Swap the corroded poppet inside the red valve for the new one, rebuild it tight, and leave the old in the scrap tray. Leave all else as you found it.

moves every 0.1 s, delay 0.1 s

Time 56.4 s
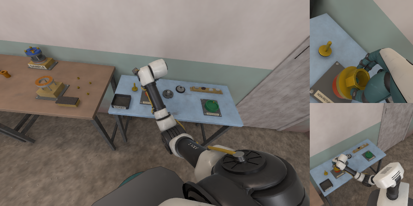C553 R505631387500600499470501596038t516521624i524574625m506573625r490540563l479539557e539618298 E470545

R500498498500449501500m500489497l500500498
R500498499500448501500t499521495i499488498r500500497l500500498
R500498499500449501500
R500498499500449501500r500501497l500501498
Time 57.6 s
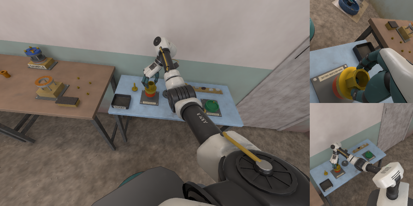C553 R505630386500600499416499446039t514520624i524573625m506573626r490542556l478542551e533586324 E470545

Rt501522495i498489498m500489497
R500495498501500500500
R500495498t502522495
hold
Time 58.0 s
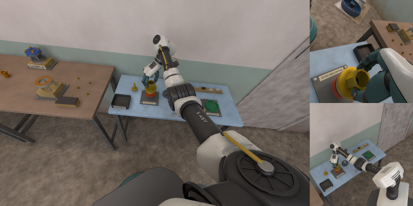C553 R505629386500600500416500446038t514520624i524573625m507573626r489543556l478542550e533586325 E470545

R500494498500501500500
R500488498500507500500
R500482498500513500500
R500477498500516500500
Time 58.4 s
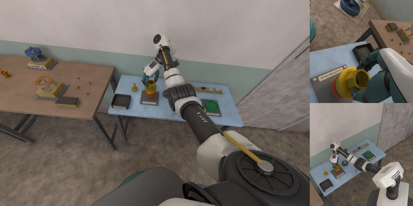C553 R505627386500600500413500451038t514520624i524573625m507573626r489543556l478542550e536588323 E470545

R500476498500517500500
R502477497500518500500
R506480494500517500500
R514488490500512500500
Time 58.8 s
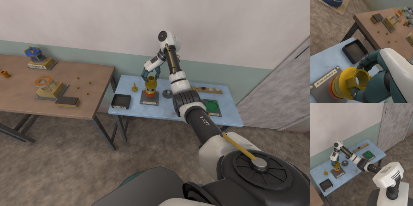C553 R506619386500600500403500474038t514520624i524573625m507573626r489543556l478542550e543594321 E470545

R522497486
R532507481500500500500
R539513478500497500500
R542518476500496500500
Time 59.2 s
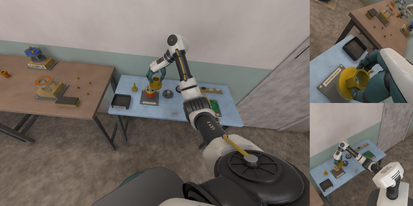C553 R517620380500600500402500481038t514520624i524573625m507573626r489543556l478542550e560599315 E470545

R541520476500496500500
R535523479500497500500
R528526484500497500500t503521495i499488498
R519527489
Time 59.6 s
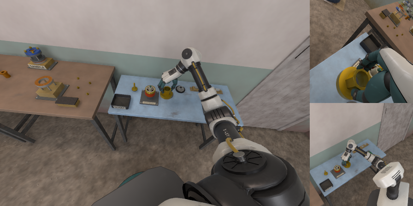C553 R532630372500600500403500476038t515520624i524573625m507573626r489543556l478542550e579600306 E470545

R513527492
R507527494500499500500
R504527496
R502524497
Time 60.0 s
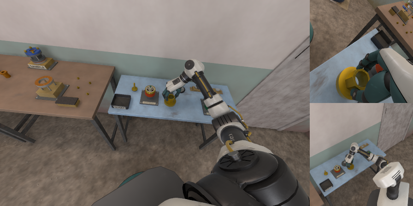C553 R537643369500600500404500474038t516520624i524573626m507572626r489543556l478542550e581603302 E470545

R501517498
R500508499
hold
hold
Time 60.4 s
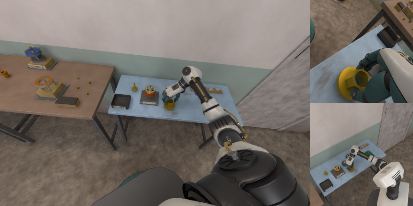C553 R538651369500600500404500474038t516520624i524573626m507572626r489543556l478542550e579605301 E470545

hold
hold
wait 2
R500495499
hold
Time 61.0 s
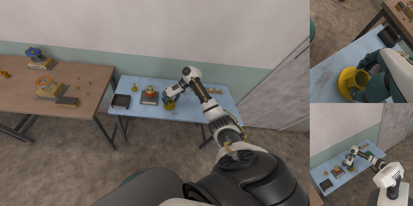C553 R538650369500600500404500474038t516520624i524573626m507572626r489543556l478542550e579604301 E470545

hold
hold
R499498498
R499500498
R500501498
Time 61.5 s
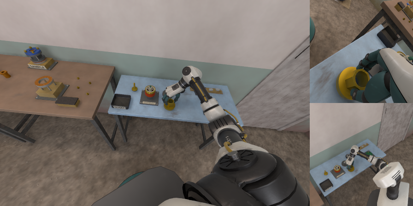C553 R538651369500600500404500473038t516520624i524573626m507572626r489543556l478542550e579605301 E470545

R500501499
R500501499
R499501499
R500502499
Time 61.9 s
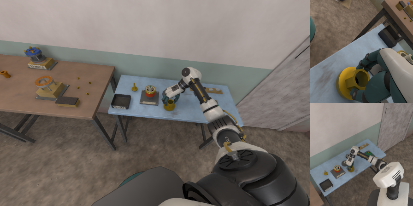C553 R538652369500600500404500474038t516520624i524573626m507572626r489543556l478542550e578605301 E470545

R500496499
R500496498
hold
hold
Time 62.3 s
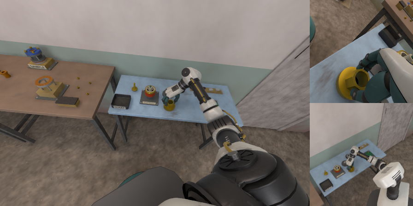C553 R538653369500600500404500473038t516520624i524573626m507572626r489543556l478542550e578605301 E470545

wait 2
R500498499t501520495i498489497m499491497
Rt500509499i499495499m500496499
Rt500499500i500501500m500501500
Rt500497500i500502500m500503500
Rt500496500i500504500m500504500
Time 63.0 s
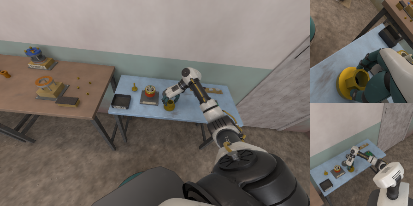C553 R538653369500600500404500474043t516517624i524575626m507575626r489543556l478542550e578605301 E470545

Rt500493500i500507500m500508500r500499502l500499501
Rt500496500m500506500r500498506l501498505
Ri500503500r500499505l501498504
Rr501498504l501498506
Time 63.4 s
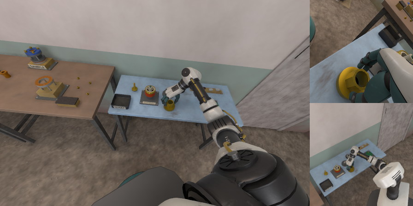C553 R538653369500600500404500473054t516513624i524581626m507581626r490541560l478540554e578605302 E470545

Rt499500500i500499500m500499500r500499505
Rl501500504
Rr500501503
Rl500500501
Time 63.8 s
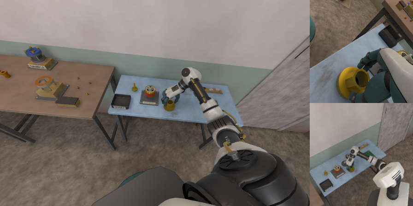C553 R538653369500600500404500474053t515513624i524581626m507580626r490540565l479539559e578605302 E470545

Rr500500501
R499494499
R499488498
R500481499
R500476499
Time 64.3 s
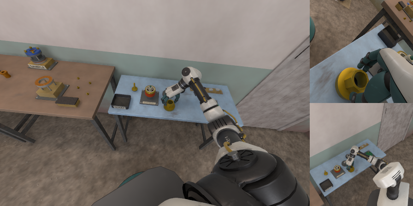C553 R538649369500600500404500473053t515513624i524581626m507580626r490540566l478539559e579604302 E470545

R500477499
R499481499
R500488499
hold
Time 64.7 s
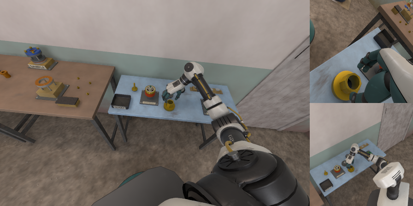C553 R538642369500600500404500474053t515513624i524581626m507580626r490540566l478539559e582601303 E470545

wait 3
Rm500500499
Rt500497501i498505501m499493497
Rt500488501i496514501m498477485
Rt500481500i494520499m499467467
